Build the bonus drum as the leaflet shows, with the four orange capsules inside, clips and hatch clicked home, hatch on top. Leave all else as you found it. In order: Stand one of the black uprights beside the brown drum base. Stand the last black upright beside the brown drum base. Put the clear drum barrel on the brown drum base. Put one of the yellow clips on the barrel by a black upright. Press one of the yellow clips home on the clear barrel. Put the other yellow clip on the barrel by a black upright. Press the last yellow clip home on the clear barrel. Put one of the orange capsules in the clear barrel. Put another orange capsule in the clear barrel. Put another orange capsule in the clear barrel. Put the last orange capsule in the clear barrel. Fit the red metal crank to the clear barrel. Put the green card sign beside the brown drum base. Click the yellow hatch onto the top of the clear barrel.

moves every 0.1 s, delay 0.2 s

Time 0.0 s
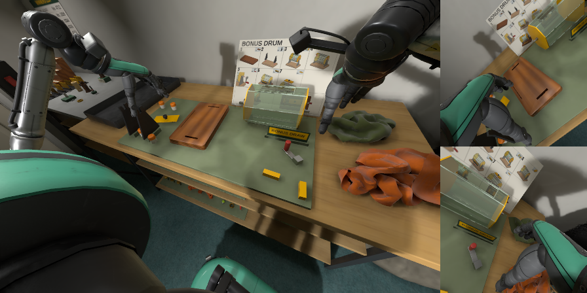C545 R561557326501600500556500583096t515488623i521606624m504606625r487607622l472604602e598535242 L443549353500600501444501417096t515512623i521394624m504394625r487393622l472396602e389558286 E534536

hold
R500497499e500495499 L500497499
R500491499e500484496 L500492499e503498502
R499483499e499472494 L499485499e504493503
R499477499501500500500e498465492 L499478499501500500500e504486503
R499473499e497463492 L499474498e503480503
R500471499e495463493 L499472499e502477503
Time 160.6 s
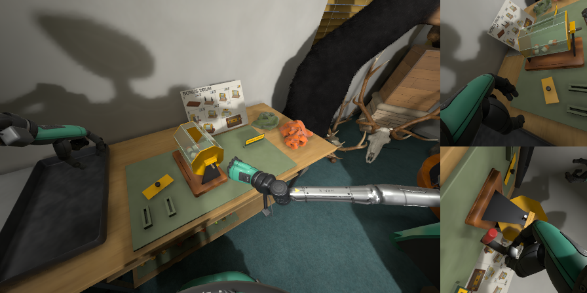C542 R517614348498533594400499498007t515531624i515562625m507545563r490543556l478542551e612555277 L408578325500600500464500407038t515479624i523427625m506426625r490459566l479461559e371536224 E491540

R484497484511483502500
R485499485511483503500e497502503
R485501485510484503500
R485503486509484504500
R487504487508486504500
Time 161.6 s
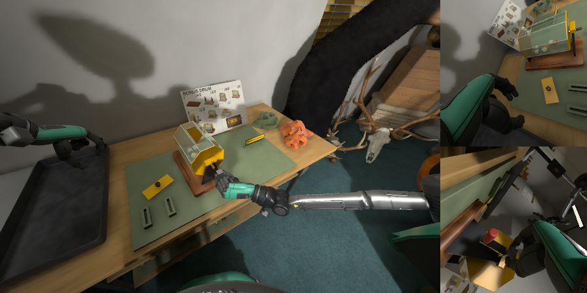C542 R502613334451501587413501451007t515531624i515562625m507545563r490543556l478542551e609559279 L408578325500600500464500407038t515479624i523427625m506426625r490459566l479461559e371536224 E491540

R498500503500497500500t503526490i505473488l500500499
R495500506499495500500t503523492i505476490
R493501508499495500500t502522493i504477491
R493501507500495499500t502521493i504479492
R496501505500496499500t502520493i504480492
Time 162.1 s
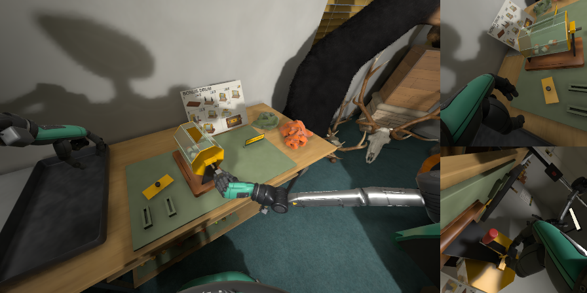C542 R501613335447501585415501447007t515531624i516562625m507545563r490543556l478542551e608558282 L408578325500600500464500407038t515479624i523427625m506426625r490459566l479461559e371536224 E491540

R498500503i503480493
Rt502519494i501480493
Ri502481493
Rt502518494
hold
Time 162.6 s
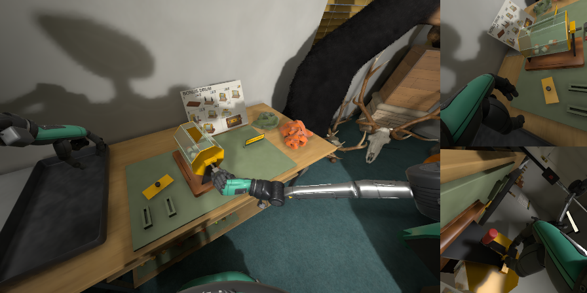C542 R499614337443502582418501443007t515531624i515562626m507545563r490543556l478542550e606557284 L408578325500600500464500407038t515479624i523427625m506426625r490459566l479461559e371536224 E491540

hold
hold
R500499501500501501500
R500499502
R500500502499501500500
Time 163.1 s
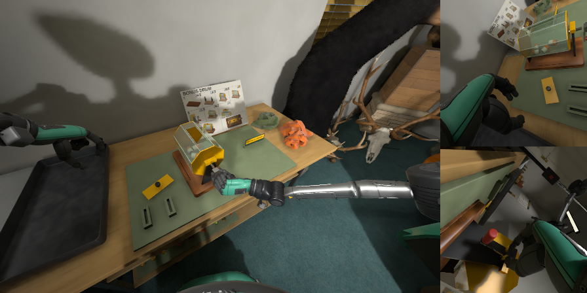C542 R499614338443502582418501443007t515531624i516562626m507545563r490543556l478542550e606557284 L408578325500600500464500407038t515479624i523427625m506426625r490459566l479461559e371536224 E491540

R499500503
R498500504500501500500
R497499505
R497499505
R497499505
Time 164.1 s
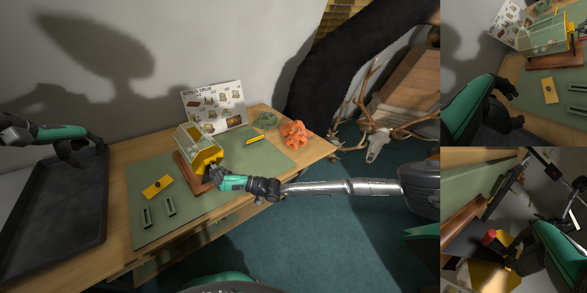C542 R497614342444502583417500444007t515531624i516562626m507545563r490543556l478542550e603559286 L408578325500600500464500407038t515479624i523427625m506426625r490459566l479461559e371536224 E491540

R498500503
hold
hold
hold
R500500500t503515496i502484495
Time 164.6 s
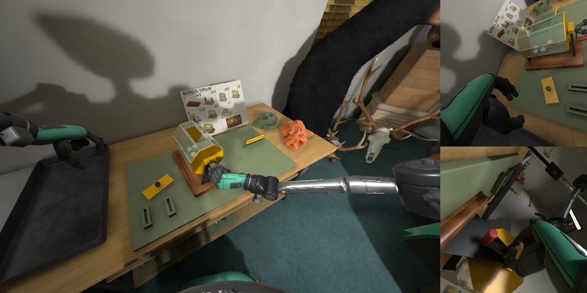C542 R496614343444502583417500444007t515531624i516562626m507545563r490543556l478542550e602559287 L408578325500600500464500407038t515479624i523427625m506426625r490459566l479461559e371536224 E491540

R499500501t503513496i502486495
R499500502t502511497i501487496
R499500502t502511497i502489496
R499500501t502510498
Rt501509498i501490497
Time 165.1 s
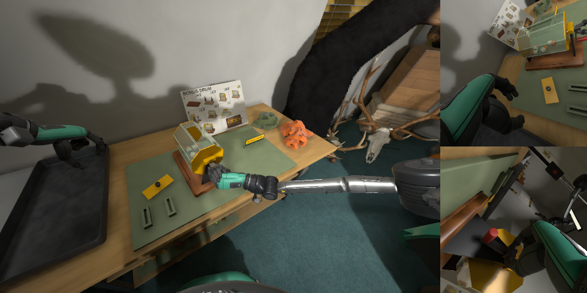C542 R495614344444502583417500444008t516530624i515562625m507545563r490543556l478542550e602559288 L408578325500600500464500407038t515479624i523427625m506426625r490459566l479461559e371536224 E491540

hold
hold
Ri501491498
hold
Rt501509498
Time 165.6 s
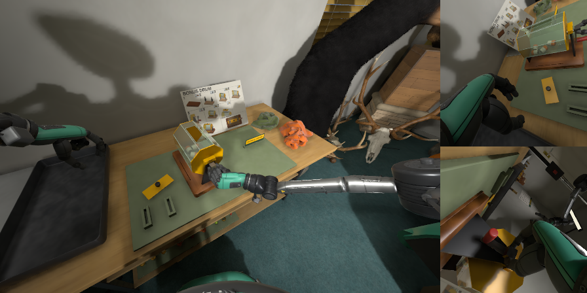C542 R495614344444502583417500444008t516530624i515562625m507545563r490543556l478542550e602559288 L408578325500600500464500407038t515479624i523427625m506426625r490459566l479461559e371536224 E491540

hold
Rt501508498
Rt501504499i501496499
Rt500500499i500501500
Rt500499500
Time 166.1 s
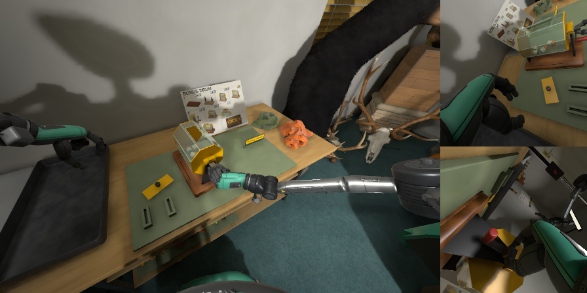C542 R495614344444502583417500444008t515530624i515563626m507545563r490543556l478542550e602559288 L408578325500600500464500407038t515479624i523427625m506426625r490459566l479461559e371536224 E491540

Rt500498500i500502500
Rt500498500i500502500
Rt500497500i499503500
Rt500494500i500507500m500500502r500499502l500499501
Rt500495500m500499507r500498506l501498505
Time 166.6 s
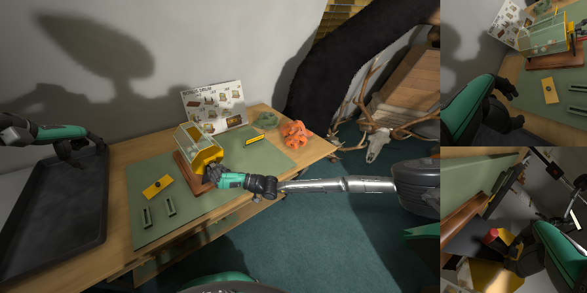C542 R495614344444502583417500444012t515528624i515566626m507545563r490543556l478542550e602559288 L408578325500600500464500407038t515479624i523427625m506426625r490459566l479461559e371536224 E491540

Rm500501507r500498504l501499504
Rm500500506r500498506l501499506
Ri500500499m500500505r500499505
Rr500499505l500499504
R503500495i500499500m500499503r500500502l500500502
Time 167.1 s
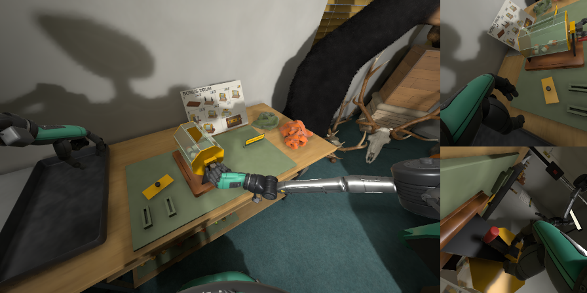C542 R495614344444502583417500444021t515522624i515572626m507544571r490541562l479539556e602559288 L408578325500600500464500407038t515479624i523427625m506426625r490459566l479461559e371536224 E491540

R508500488r500500501
R518498480
R527496475500501500500
R537492481500504500500
R544487493500506500500
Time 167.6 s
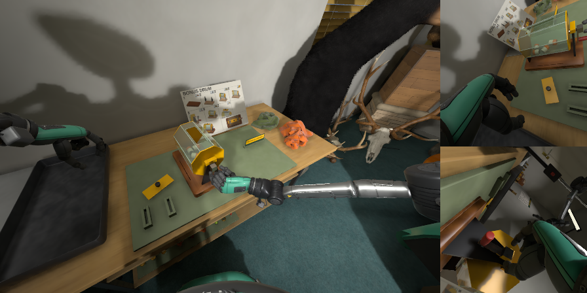C542 R500613338445502583417500444020t515522624i515571626m507543574r490540566l478539559e605558285 L408578325500600500464500407038t515479624i523427625m506426625r490459566l479461559e371536224 E491540

R548483503500507500500
R548482507500508501500
R548482507501508501500
R549482507501508500500
R549483506500508500500
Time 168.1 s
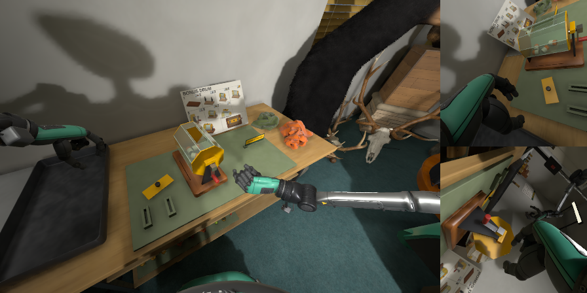C542 R524606336455503589411500455020t515522624i515571626m507543574r490540566l478539559e618548270 L408578325500600500464500407038t515479624i523427625m506426625r490459566l479461559e371536224 E491540

R549483506500508500500
R548482506501508500500
R549482507500508500500
R547483506500508500500
R545484506500508500500
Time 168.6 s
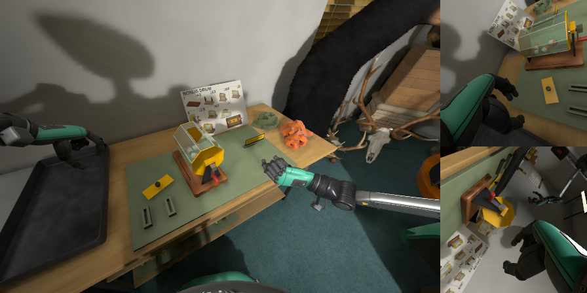C542 R550597339468502595405500468020t515522624i515571626m507543574r490540566l478539559e625538253 L408578325500600500464500407038t515479624i523427625m506426625r490459566l479461559e371536224 E491540

R537487505501507500500
R527490504501505500500
R516494502e501499490
hold
hold
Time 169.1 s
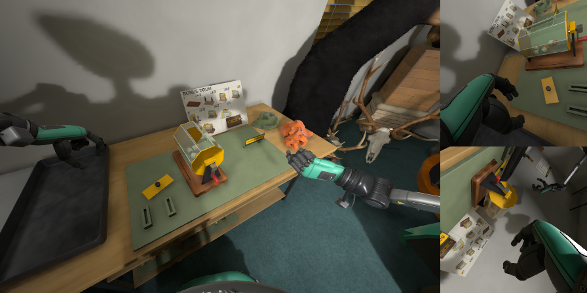C542 R569590341479502598402501479020t515522624i515571626m507543574r490540566l478539559e627531242 L408578325500600500464500407038t515479624i523427625m506426625r490459566l479461559e371536224 E491540

hold
hold
B503497500
B509489500
L501500501 B518478499
R503503504499500501500 B527467498
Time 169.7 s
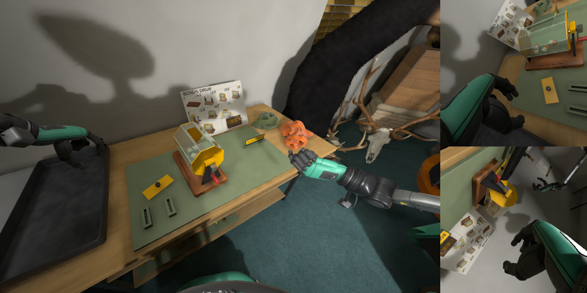C542 R570590342479502598402501479020t515522624i515571626m507543574r490540566l478539559e627532241 L408578326500600500464500407038t515479624i523427625m506426625r490459566l479461559e371536224 E491540

B534459498
B539453498
R502501502 B541451498
B540452498
B537456498
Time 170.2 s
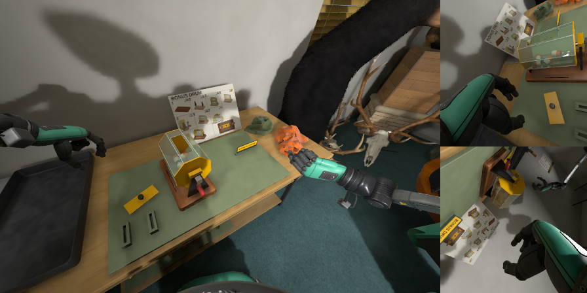C542 R570590342479502598402500479020t515522624i515571626m507543574r490540566l478539559e626532241 L408578325500600500464500407038t515479624i523427625m506426625r490459566l479461559e370536224 E491540

B532462498
B525470499
B516481499
B507492500
hold
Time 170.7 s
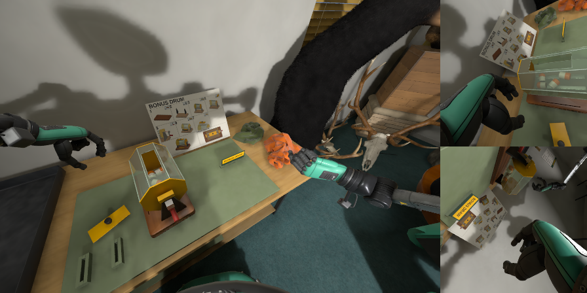C542 R570591341479503598402500479020t515522624i515571626m507543574r490540566l478539559e626532240 L408578325500600499464499407038t515479624i523427625m506426625r490459566l479461559e370536223 E491540

hold
hold
hold
hold
hold
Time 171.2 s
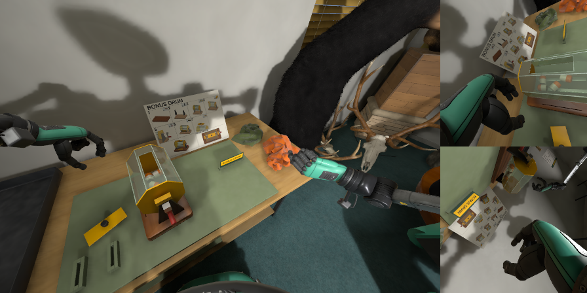C542 R570590342479502598402500479020t515522624i515571626m507543574r490540566l478539559e628532242 L408578326500600500464500407038t515479624i523427625m506426625r490459566l479461559e372536225 E491540

hold
hold
hold
hold
Lt500501501i500498501m500501500
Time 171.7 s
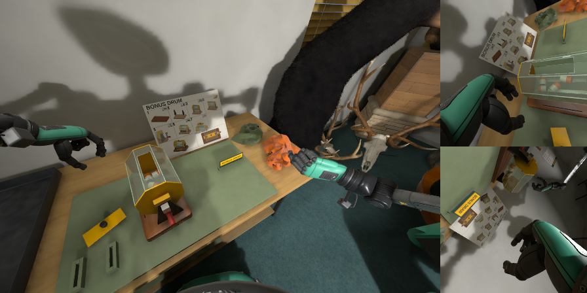C542 R570590342479502598402500479020t515522624i515571626m507543574r490540566l478539559e627532241 L408578325500600500464500407038t515479624i523427625m506426625r490459566l479461559e371536224 E491540

Lt500508501i499490502m499510495
Lt500519502i496479502m499522479
Lt500527499i495473498m500527461
Lt500525497i494479496m501518457
Lt500515497i495489497m501507472
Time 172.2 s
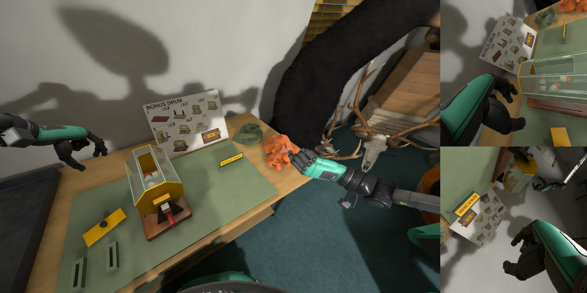C542 R570590342479502598402500479020t515522624i515571626m507543574r490540566l478539559e627532241 L408578325500600500464500407046t515488626i522415628m506438618r490459566l479461559e371536224 E491540

Lm501502490
Lm500500496
Lm500500498
L505501502500499500500t500495501i500510501
L513502507499497499500t500489501i500511501
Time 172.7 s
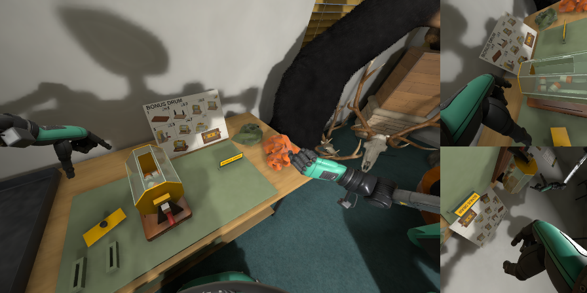C542 R570590342479502598402500479020t515522624i515571626m507543574r490540566l478539559e627532241 L408578325500600500464500407072t515512623i515395624m506457576r490459566l479461559e371536224 E491540

L525505513499494498500t500488501i500512501
L537507519498491497500t500487500i500511500
L545510523498489496500t500488500i500514500
L549510525498489496500t500487500i500512500
L549510525498488496500t500487500i500513500
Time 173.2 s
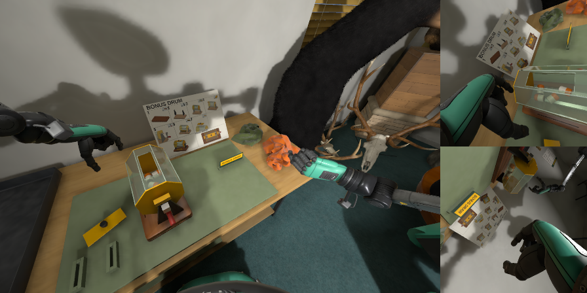C542 R570590342479502598402500479020t515522624i515571626m507543574r490540566l478539559e627532241 L420581331503600498473499404048t515497624i515412625m506456574r490459566l479461559e372540232 E491540

L549510524498488496500t500489500i500512500
L549512524498488496500t500490500i500512500e522516544
L548514524498488496500t500491500i500505500
L548516523499488496500t500495500
L547519522499489496500t501491498i501511497m500500499r500500499l500500499
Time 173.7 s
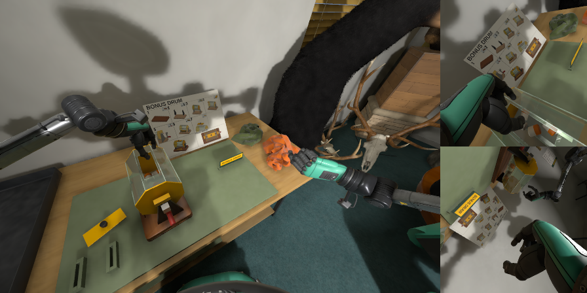C542 R570590341479502598402500479020t515522624i515571626m507543574r490540566l478539559e627532241 L446586343511599495494496400021t515480624i515431625m506457574r490459566l479461559e381551255 E491540

L545522521500489496500t500499500i500502500m500499500r500501500l501500500
L544525521500489496500t500497500i500503500m500499500
L543527521500489496500t501483495i502514495m500500498r500500498l500499499
L543528521500489496500t499500500i499498500m500501500r500499500l500500501e538513523
L543527521500489496500t500503501l500500501
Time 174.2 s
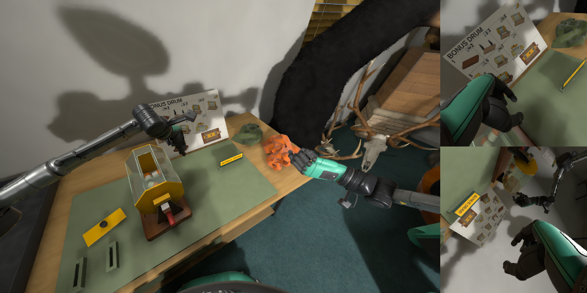C542 R570590341479502598402500479020t515522624i515571626m507543574r490540566l478539559e627532241 L468595354519598497512494401013t515473624i516436625m506456574r490460566l479461559e398560273 E491540

L543527520501489496500t499509503r500500501
L543528520501489496500m500500501
L543528520500489496500
L542527520500490496500
L540526519501490496500
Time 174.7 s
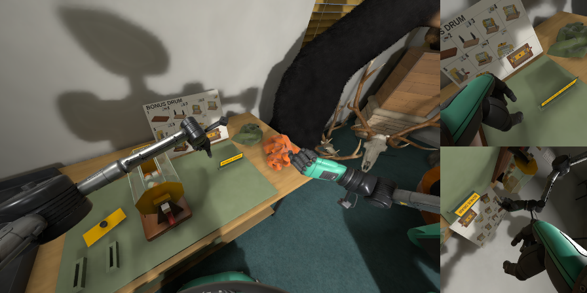C542 R570590342479502598402500479020t515522624i515571626m507543574r490540566l478539559e627532241 L494610366528596501533492406012t515473625i515434625m506457574r490460566l479461560e420567284 E491540

L534523516501491497500e544497507
L525517511500493497500e533491507
L513509508e519491505
L505503504501498499500e508495502
L500500501e501499500
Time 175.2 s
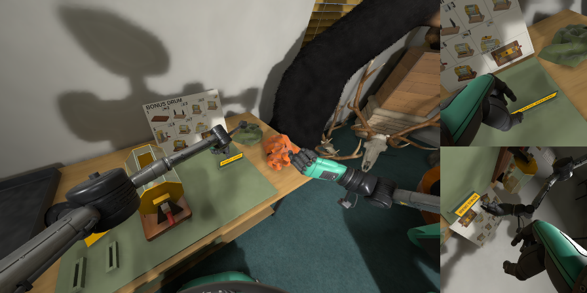C542 R570590341479502598402500479020t515522624i515571626m507543574r490540566l478539559e626532240 L511621374533594505545489412013t515473625i515434625m506457575r490460566l479461560e444567288 E491540

hold
hold
L500510501e503499500
L500519501e506498500
L500523501e507498501
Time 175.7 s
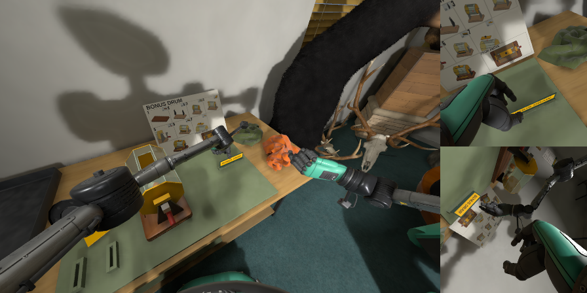C542 R570590342479502598402500479020t515522624i515571626m507543574r490540566l478539559e627532241 L512622375533594506546490412013t515473625i515434625m506457575r490460566l479461560e447566289 E491540

L500520501e507498500
L499513500e504500500
hold
hold
L500499500
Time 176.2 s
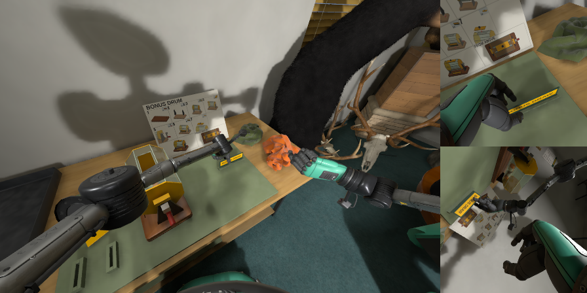C542 R570590341479502598402500479020t515522624i515571626m507543574r490540566l478539559e627532241 L512631375533594506546489412013t515473625i515434625m506457575r490460566l479461560e450565289 E491540

Lt500495500i500501501
Lt500493500i500503501
Li500504500
Lt500494500i501507500
Lt500495500i501506500
Lt500495500i501506500
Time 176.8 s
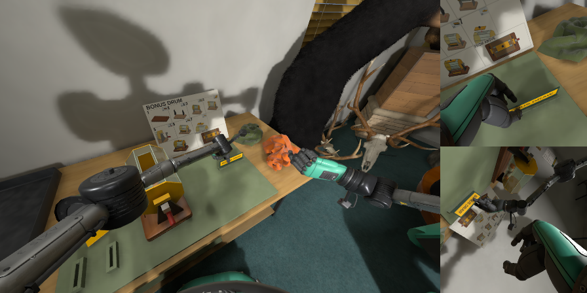C542 R570590342479502598402500479020t515522624i515571626m507543574r490540566l478539559e627532241 L512631375533594506546489412005t515466625i515437626m506457575r490460566l479461560e450565289 E491540

Lt500495500i500506500
Lt500495500i500506500
Lt500495500i501506500
Lt500495498i501505498m500500499l500500499
Lt501490496i502509496m500500497r500500498l500500498
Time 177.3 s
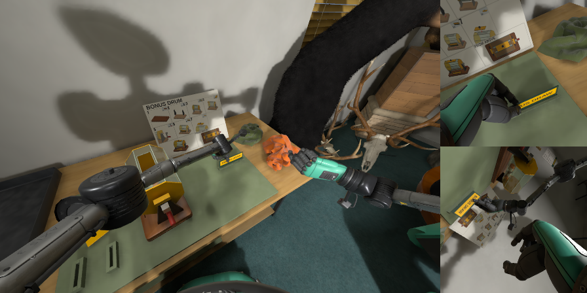C542 R570590342479502598402500479020t515522624i515571626m507543574r490540566l478539559e627532241 L512631375533594506546489412000t515460625i516445626m506457575r490460566l479461560e450565289 E491540

Lt501487495i502512495r500500497l501500497
Lm500500497
Lm500500497r500500497l501500497
Lm500500497r500500497
Lt501489496m500500497l500500498
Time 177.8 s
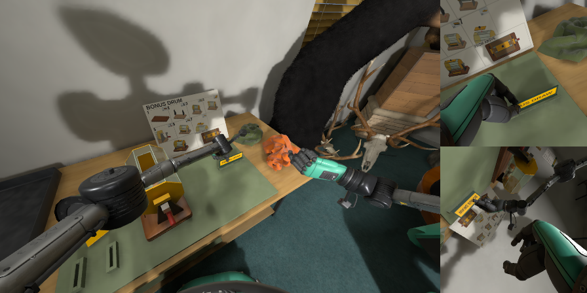C542 R570590342479502598402500479020t515522624i515571626m507543574r490540566l478539559e627532241 L512631375533594506546489412000t515458624i516446626m506457571r490460563l479461557e450565289 E491540

L501500500m500500497r500500497l500500498
hold
Lm500500497r500500497l500499498
hold
hold
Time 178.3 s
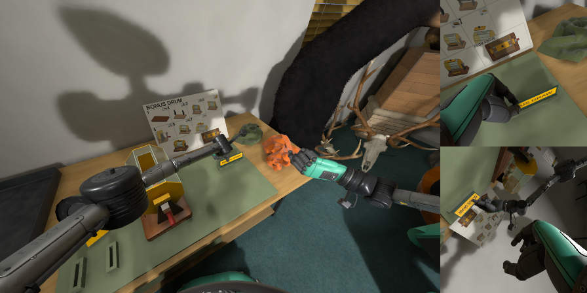C542 R570590342479502598402500479020t515522624i515571626m507543574r490540566l478539559e627532241 L512631375533594506546489412000t515458624i516446626m506457567r491460559l479461554e450565289 E491540

L500489500m500499498r499499499l500499499
L499477500500501500500
L491467496502505500500
L480463490504509500500m500499499r500499499l500499499
L468464485506514501500e437490496
L462466482507517501500e433488490
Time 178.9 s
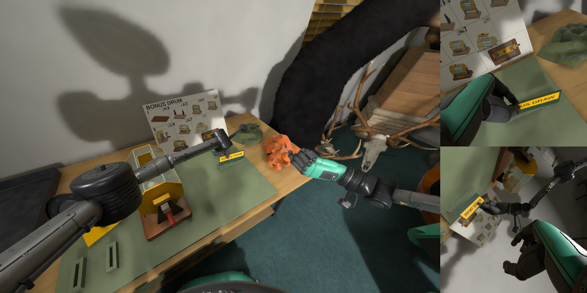C542 R570590341479502598402500479020t515522624i515571626m507543574r490540566l478539559e626532241 L511624374533594506544491411000t515458624i516446626m506455564r490459557l478459552e444563290 E491540

L459469479507518501500t502489496r500498499e434487483
L459470479508519501500e438487478
L459470479508519501500e442484473
L459470479507519501500
L459469479507519501500
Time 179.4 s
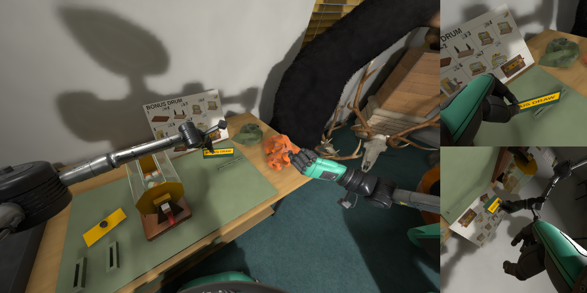C542 R570590342479502598402500479020t515522624i515571626m507543574r490540566l478539559e627532241 L493607365533594509517504402000t515458624i516446626m507455563r490457556l478458551e412557284 E491540

L459470479508519501500
L459470479508519501500
L458469479508519500500
L458469479507519499500
L458470479507519498500
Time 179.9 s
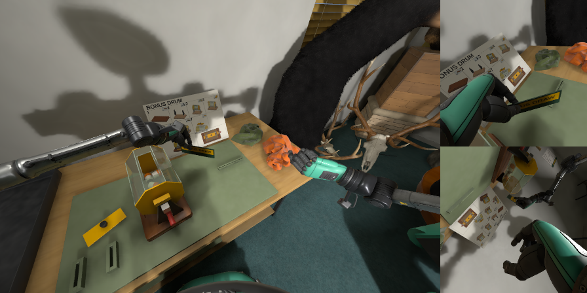C542 R570590342479502598402500479020t515522624i515571626m507543574r490540566l478539559e627532241 L472592354534593511484517403000t515458624i516446626m507455563r490457556l478458551e388548267 E491540

L457473479507518497500
L457477479507518496500
L456484479507518496500
L456491479507519495500
L456497479506519495500
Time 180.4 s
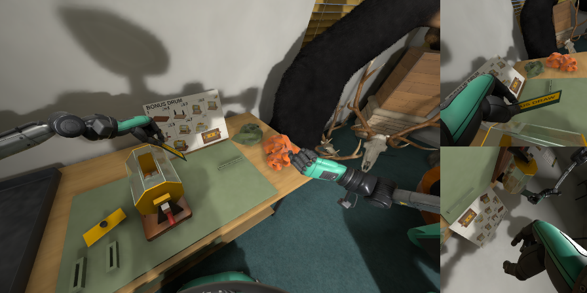C542 R570590342479502598402500479020t515522624i515571626m507543574r490540566l478539559e627532241 L450578343540591510455529416000t515458624i516446626m507455563r490457556l478458551e375541246 E491540

L457500479506519494500e497500485
L457503479506519494500
L457508479506518494500
L459521480504517494500
L464534482503516495500
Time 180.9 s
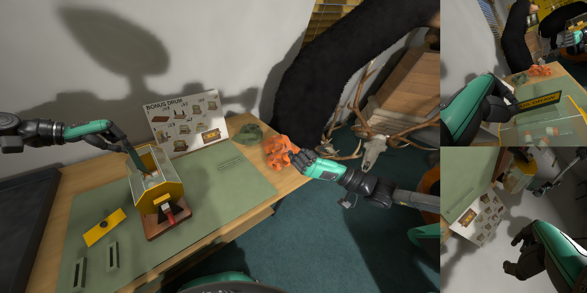C542 R570590342479502598402500479020t515522624i515571626m507543574r490540566l478539559e627532241 L429576333551586505433543439000t515458624i516446626m507455563r490457556l478458551e372542236 E491540

L475547487502512496500
L486555493501507498500
L495558497
L500558499e511529511
L502556499e514534510
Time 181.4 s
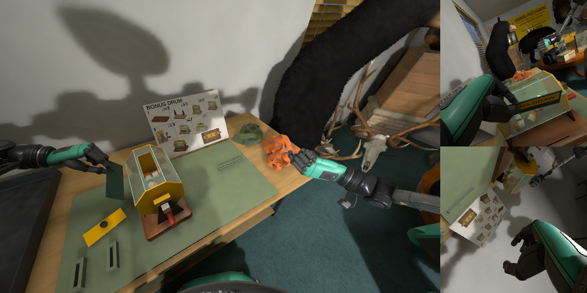C542 R570590342479502598402500479020t515522624i515571626m507543574r490540566l478539559e627532241 L413594325558581496425552458000t515458624i516446626m507455563r490457556l478458551e375550240 E491540

L502553499e517536509
L501540499
L501528500
L500514500
L500507500t503489496
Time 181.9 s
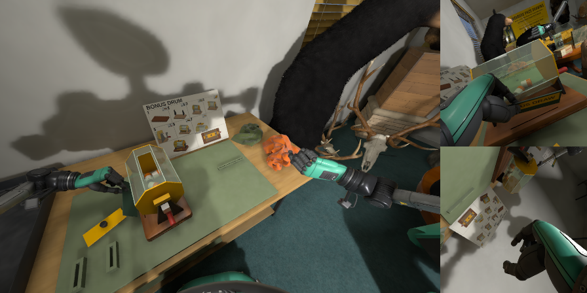C542 R570590342479502598402500479020t515522624i515571626m507543574r490540566l478539559e627532241 L414621325559581496425552459000t515458624i516446626m507455563r490457556l478458551e382565245 E491540

hold
hold
hold
L500501500499498500500
L500503500498497499500
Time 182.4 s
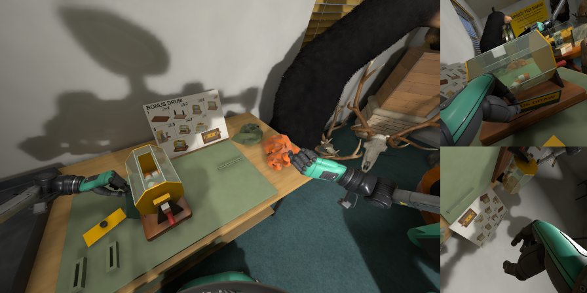C542 R570590342479502598402500479020t515522624i515571626m507543574r490540566l478539559e627532241 L414625326558581496425552459000t515458624i516446626m507455563r490457556l478458551e383567246 E491540

L500504500497496499500
L500505501497496499500
L500505501497496499500e503506497
L500505500497496498500e503507497
L500505500497496499500e502505498
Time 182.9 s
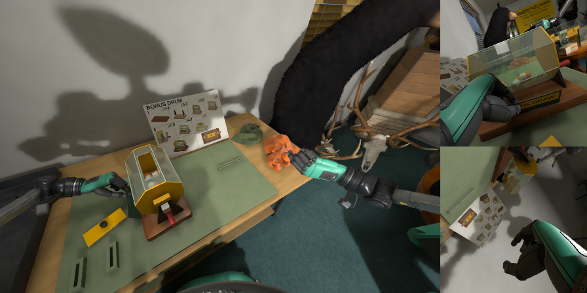C542 R570590342479502598402500479020t515522624i515571626m507543574r490540566l478539559e627532241 L414626326559580496428551453000t515458624i516446626m507455563r490457556l478458551e383568245 E491540

L500504500498497499500
L500503500
L500504500
L501505500
L501505500500499500500
